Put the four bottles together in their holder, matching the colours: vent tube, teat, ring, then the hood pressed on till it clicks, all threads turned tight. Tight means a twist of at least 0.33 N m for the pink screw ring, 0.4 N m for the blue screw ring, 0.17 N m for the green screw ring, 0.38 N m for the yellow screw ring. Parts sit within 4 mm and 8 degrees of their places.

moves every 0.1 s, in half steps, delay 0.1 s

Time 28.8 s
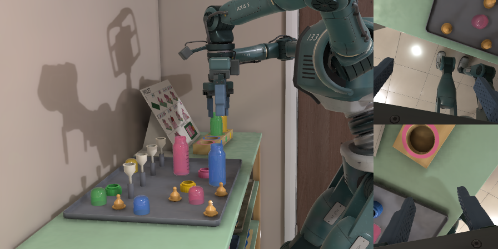C511 R527580697500600500587500548058e595519728 L518548535500600499510501599110e566481478

R489502395e435494482
R489502393e430498473
R489500395e428500468
R489500393e424496463
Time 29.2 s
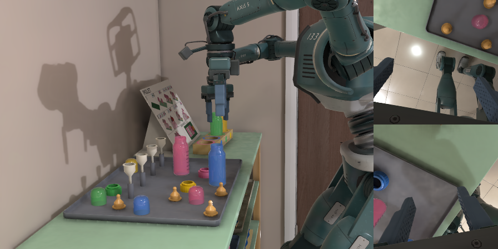C511 R525581674500600500587500548058e581518723 L518548535500600499510501599110e566481478

R489500393500502500500
R489500395
R489502393
R489502393
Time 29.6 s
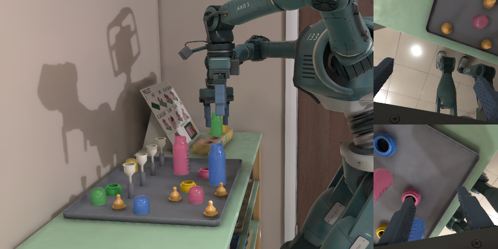C511 R523581651500600501588499548058e564518713 L518548535500600499510501599110e566481478

R489500395
R489500395e434500423
R489500395e442498415
R490500401e450500421
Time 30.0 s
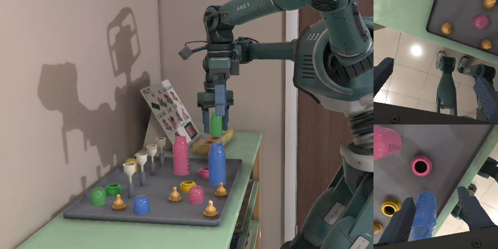C511 R521581627500600501588499548058e548518697 L518548535500600499510501599110e566481478

R492502413e461502427
R495508442
R497514469
R500512489
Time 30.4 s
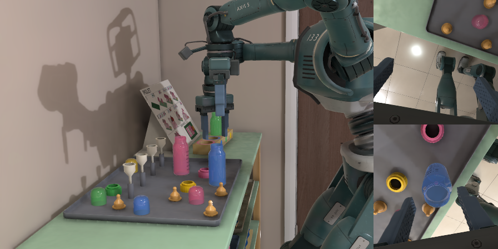C511 R520582609500600501588499548058e539519681 L518548535500600499510501599110e566481478

R501504497
hold
hold
R503514503
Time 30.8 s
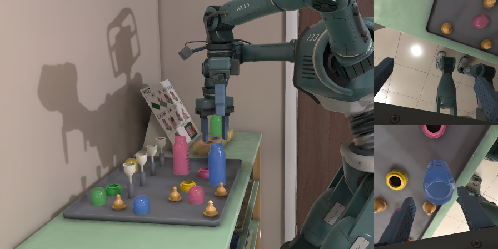C511 R519583608500600500588500548058e539520680 L518548535500600499510501599110e566481478

R508526503
R505530502
R503526501
R501514502
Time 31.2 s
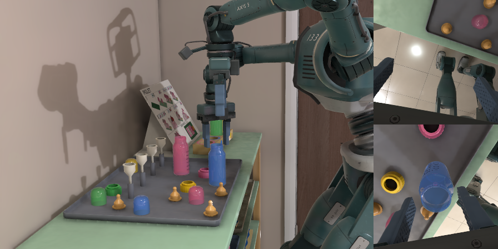C511 R521588608500600500588500548058e539522680 L518548535500600499510501599110e566481478

R500504500
hold
hold
R500500500500500500477
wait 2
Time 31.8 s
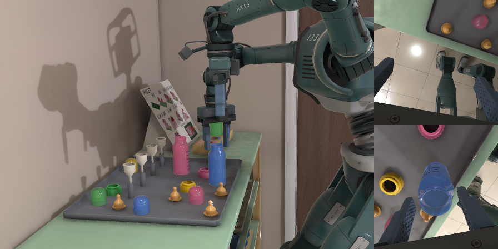C511 R521589608500600500588500548053e539523680 L518548535500600499510501599110e566481478

hold
hold
hold
R498496501500500500495
R500474504
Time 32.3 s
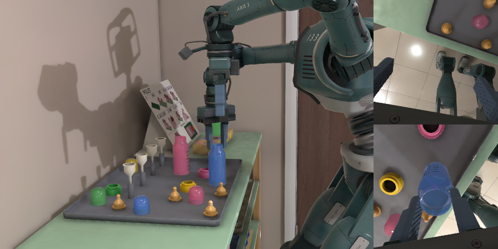C511 R521589608500600500588500548039e539523680 L518548535500600499510501599110e566481478

R499452515
R501448547
R502458577
R503472597
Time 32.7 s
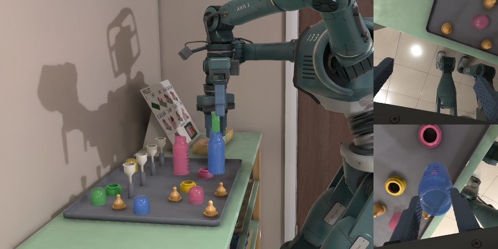C511 R520580615500600500588500548039e541519685 L518548535500600499510501599110e566481478

R503486602
R502492604
R502494604
R502496604e569492568
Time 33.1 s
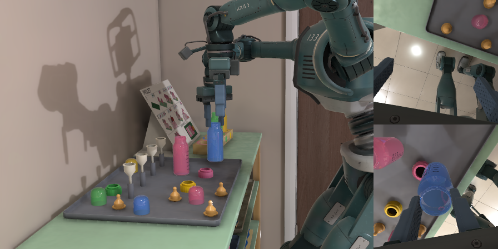C511 R521577638500600500588500548039e553517703 L518548535500600499510501599110e566481478

R502496606
R502496604
R502496604
R503496602
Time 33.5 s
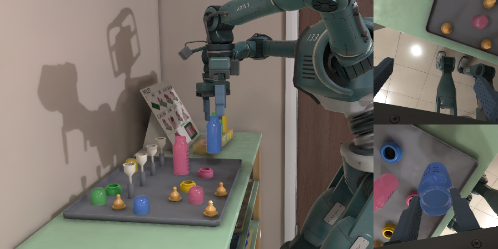C511 R521576661500600500588500548039e568516716 L518548535500600499510501599110e566481478

R502494604
R502494604
R502496606
R502498606
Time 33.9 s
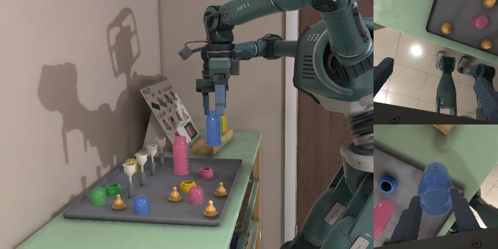C511 R521575684500600500588500548039e583517724 L518548535500600499510501599110e566481478

R502498604
R502498604e537494507
R502498604500498500500
R501498603
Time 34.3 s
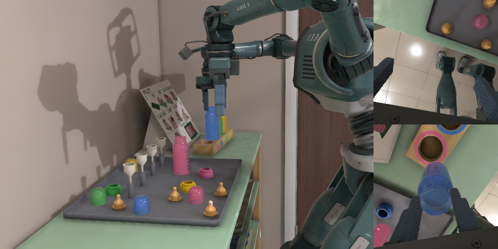C511 R521574707500600499588500548039e593517727 L518548535500600499510501599110e566481478

R503500604
R503500597
R502502583
R500508556
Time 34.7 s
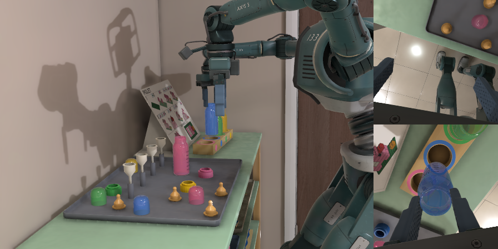C511 R522574729500600499587500548039e596517728 L518548535500600499510501599110e566481478

R500512528
R500510511
hold
hold
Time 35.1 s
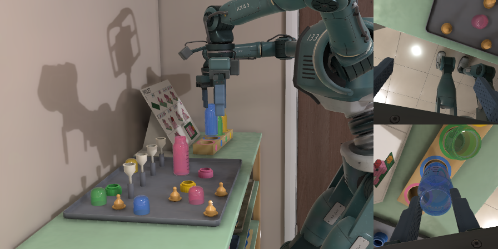C511 R522577735500600500587500548039e596518728 L518548535500600499510501599110e566481478

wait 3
R499498498
hold
R499500498
hold
hold
R500518500
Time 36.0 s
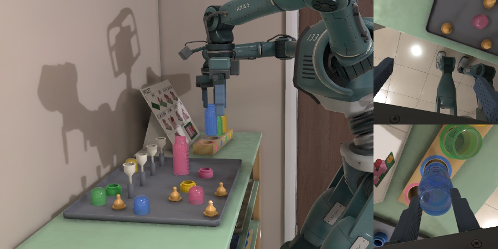C511 R521576734500600500587500548039e596518728 L518548535500600499510501599110e566481478

R500538500
R498548501
R498544501
R500534500
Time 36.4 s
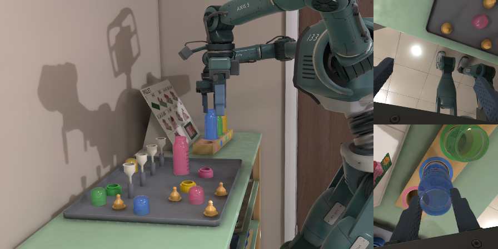C511 R521583734500600500587500548039e595519728 L518548535500600499510501599110e566481478

R500524500
R500514500
hold
hold
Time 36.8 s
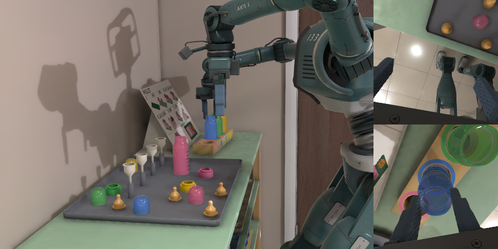C511 R521588734500600500587500548039e595521728 L518548535500600499510501599110e566481478

hold
R501502502
R501500502500500500519
hold
hold
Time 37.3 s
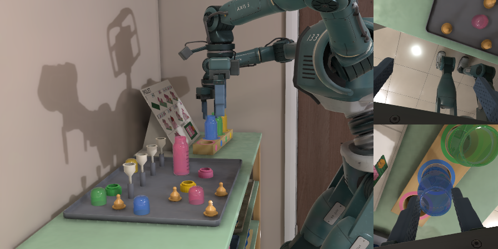C511 R521589734500600500587500548047e595521728 L518548535500600499510501599110e566481478

hold
R499494498
R499472492
R495452481
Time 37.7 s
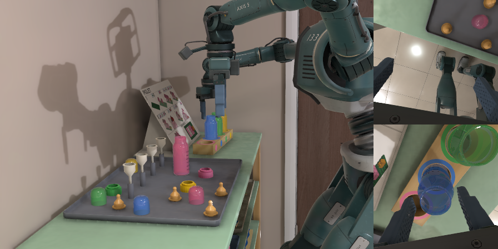C511 R521587734500600500587500548058e595521728 L518548535500600499510501599110e566481478

R482456449
R469476413e472488494 Le500500500
R464492396
R464500396
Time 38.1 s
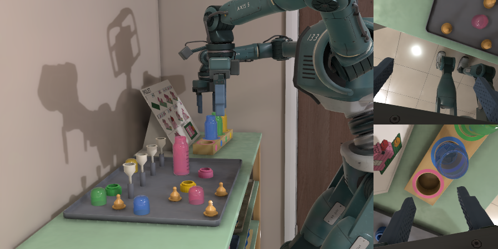C511 R517580720500600500587500549058e592518727 L518548535500600499510501599110e566481478

R465502393
R463502394
R463502394
R463502394e435496471
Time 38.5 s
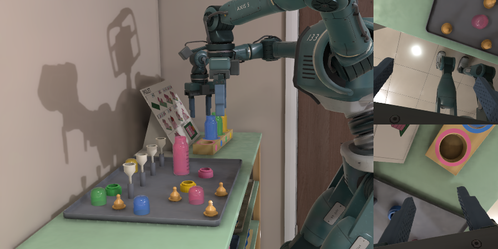C511 R509580697500600500587500548058e581518723 L518548535500600499510501599110e566481478

R464500396e436492461
R463500394
R466502395
R466502395500498500500
